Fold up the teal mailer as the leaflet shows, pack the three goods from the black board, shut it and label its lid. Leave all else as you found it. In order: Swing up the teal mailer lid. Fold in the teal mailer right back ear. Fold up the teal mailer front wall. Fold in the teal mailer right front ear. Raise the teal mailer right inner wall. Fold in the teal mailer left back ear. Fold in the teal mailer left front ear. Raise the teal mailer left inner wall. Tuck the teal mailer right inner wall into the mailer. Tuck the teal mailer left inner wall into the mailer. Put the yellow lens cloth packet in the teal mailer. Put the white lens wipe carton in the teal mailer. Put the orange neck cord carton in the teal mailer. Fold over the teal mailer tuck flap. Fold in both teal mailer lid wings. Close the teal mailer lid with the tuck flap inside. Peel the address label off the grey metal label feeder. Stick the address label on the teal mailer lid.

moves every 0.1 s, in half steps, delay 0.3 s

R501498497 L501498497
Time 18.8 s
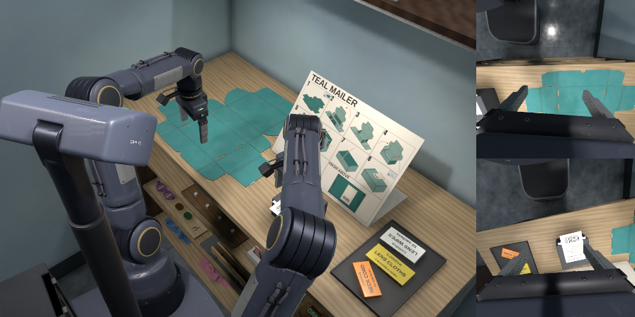C545 R533711427500600500446500584110e523643350 L465714497500600500446500584110e424636433

hold
R503500493
R509502489501500502500
R518504483e521504485
R525504476502500503500e531506478
R528504471503502505500e533506470
R533504467e536506463 L498498497
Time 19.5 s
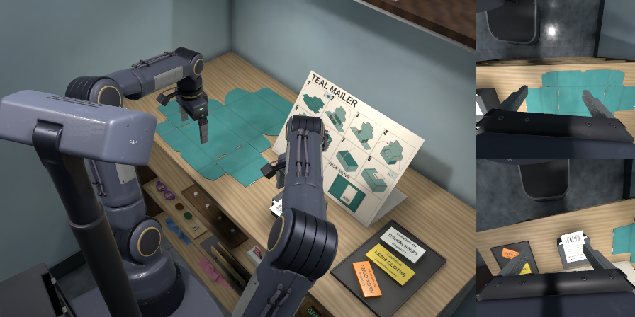C545 R535711425499600500446499584110e525643348 L465714497500600500446500584110e424636433

R537506462504500502500e538508460
R540504456507500503500e538508450
R544502451507500503500e536510443
R546500447507502500500e534510440
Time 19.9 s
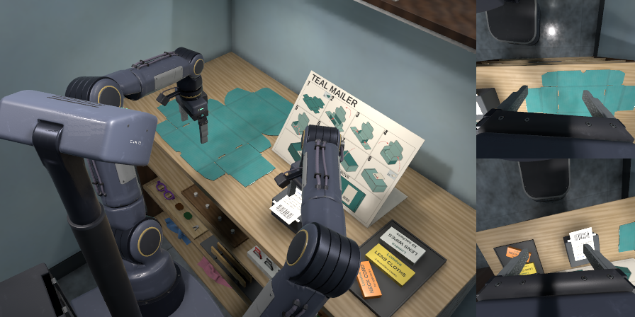C545 R542713419497600503446496584110e533644340 L465714497500600500446500584110e424636433

R545500445508502497500e531510435
R542498442507500495500e524510433
R541496440507500493500e517508433
R539494440506500491500e509508431
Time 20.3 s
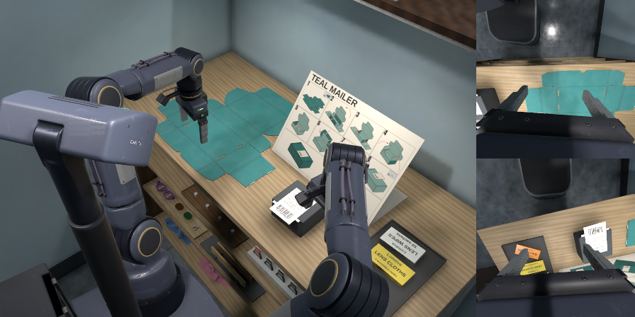C545 R552713408497600508447491584110e540646326 L465713497500600500446500584110e424636433

R537492441505500489500e504506434
R535492442506502488500e497506436
R529492446505502487500e492504442
R524492447503500486500e488502447
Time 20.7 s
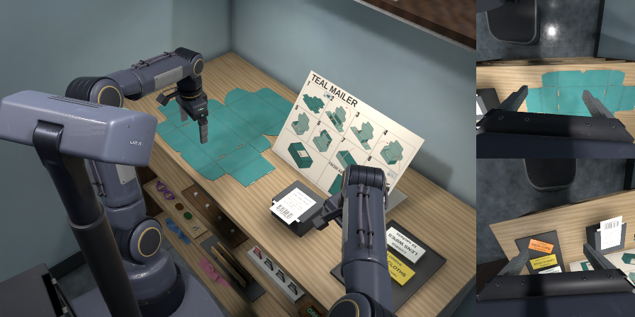C545 R562712394504599514446491584110e542648311 L465713497500600500446500584110e424636433

R522492451501500487500e486500454
R518494456499500488500e486500461
R516492460499500488500e485500467
R512494468499500488500e487500475
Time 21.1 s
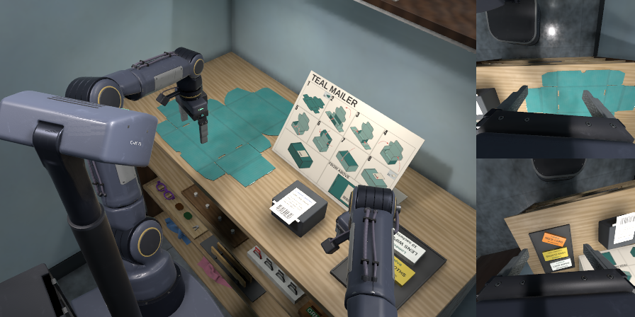C545 R567711384513598516446493584110e539648299 L465713497500600500446500584110e424636433

R509496474499500491500e489498481
R506496481498500494500e491498487
R503498486499500496500e494500492
hold
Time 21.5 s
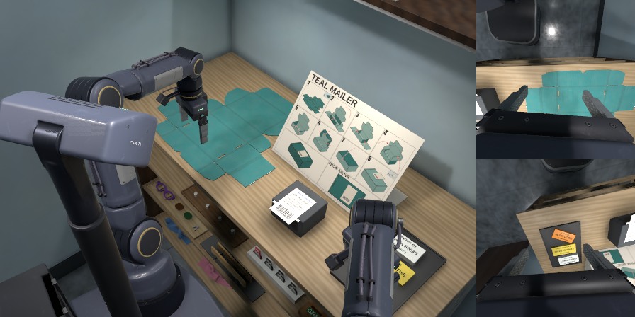C545 R570710377521597515446498584110e536648293 L465713497500600500446500584110e424636433

hold
hold
R499498498
hold
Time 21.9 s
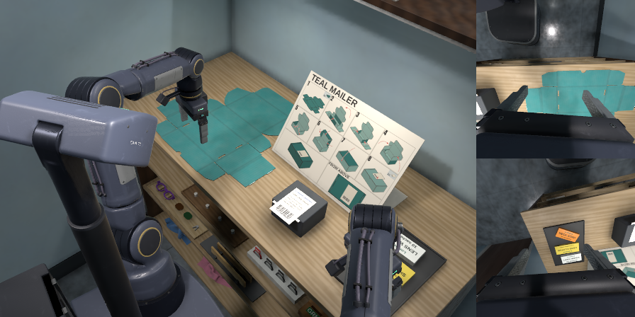C545 R571710375523596515446500584110e535648291 L465713497500600500446500584110e424636433

R498496497
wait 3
L501498497
L512500492502500499500
L529502482504498499500
L552506469506498498500
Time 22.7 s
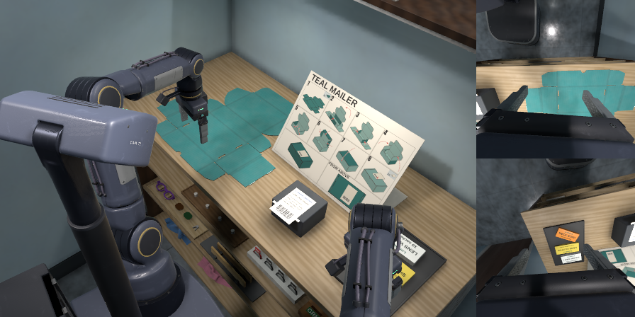C545 R571709375523596515446500584110e535647291 L465713497500600500446500584110e424636433

L573508455508498497500
L588508437509498496500
L598506420513498494500
L601504407515498490500
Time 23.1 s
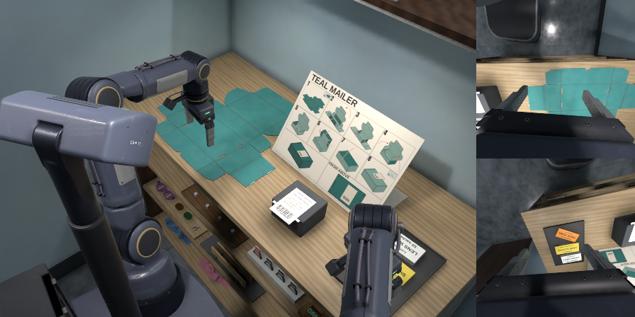C545 R571709375523596515446500584110e535647291 L474715493501600503445498583110e425636433

L598504392514500485500
L591502382512500482500
L579500375510502479500
L565500375507502478500e501500502
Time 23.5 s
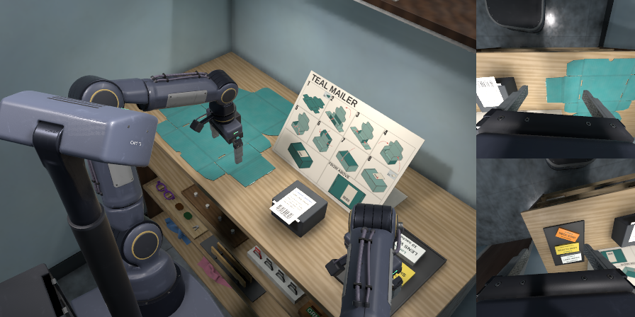C545 R571709375523596515446500584110e535647291 L498716471508599514443492582110e426635432

L547500385505502479500e501502504
L535500399502504482500
L523500416501504484500
L511500442499502488500
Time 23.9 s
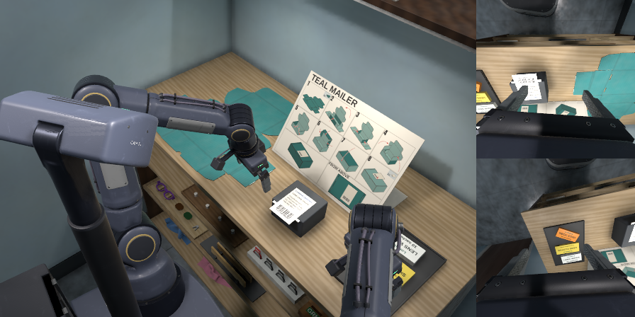C545 R571709375523596515446500584110e535647291 L512717448521596520444495582110e426635431

L503500466498502494500
L501500487
hold
hold
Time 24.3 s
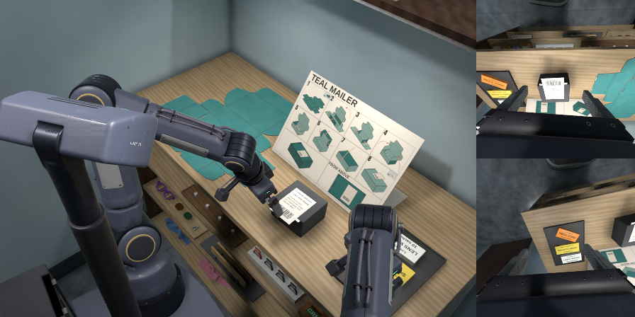C545 R571709375523596515446500584110e535647291 L517717431531593521445500584110e426635431

L497498499
hold
hold
L497498499
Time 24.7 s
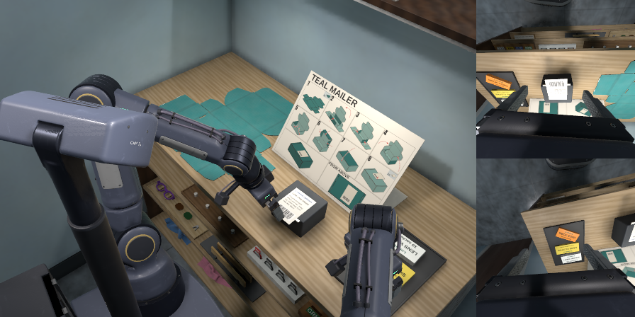C545 R571709375523596515446500584110e535647291 L517717431531593520445500584110e426635431

hold
hold
L497498499
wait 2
B500502500
B500507500
B499515500
B499524501
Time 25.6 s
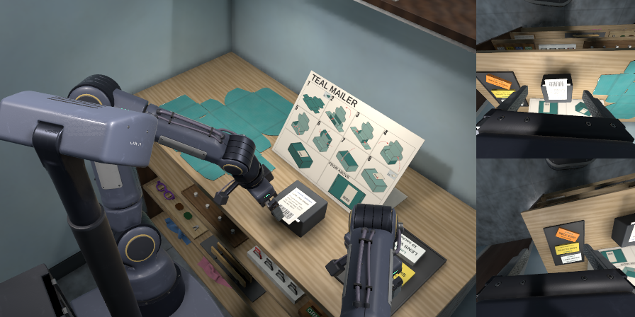C545 R571709375523596515446500584110e535647292 L516717431531593520445500584110e426635431

B499531501
B498538501
B498544500
B498551501
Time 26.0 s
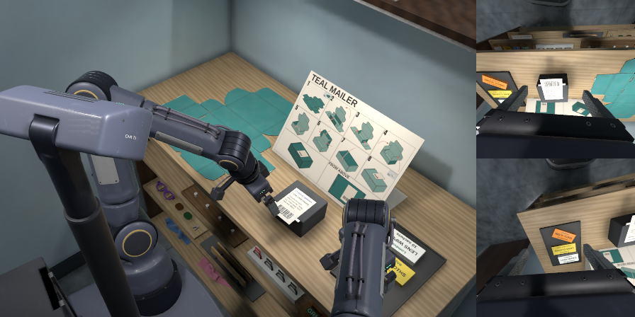C545 R566709381523596515446500584110e529647300 L512717437531593521445500584110e420635439

B498557501
B497561501
B497565501
B497566502
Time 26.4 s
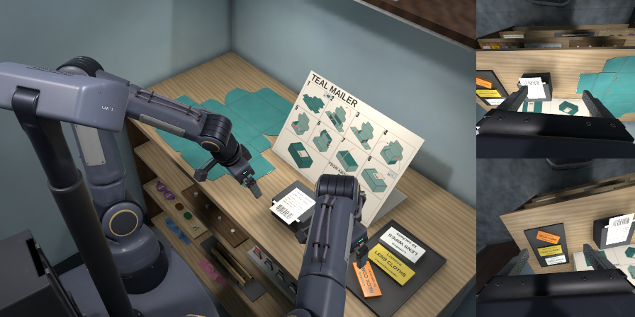C545 R554709398523596515445500584110e517647318 L500717454531593521445500584110e407635456

B497568502
B497569501
B498571501
B498569501
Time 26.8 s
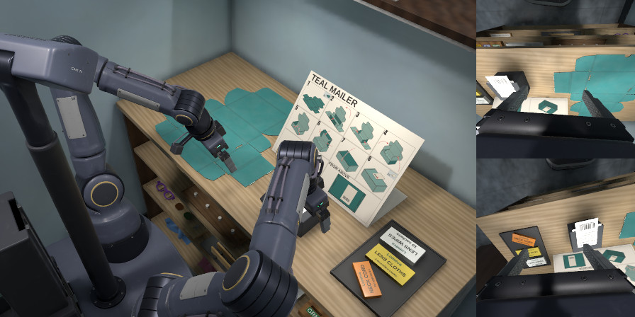C545 R537709422523596515445500584110e500647342 L483717478531593521445500583110e390635480

B497568501
B497565501
L498498497 B497562502
B497557502
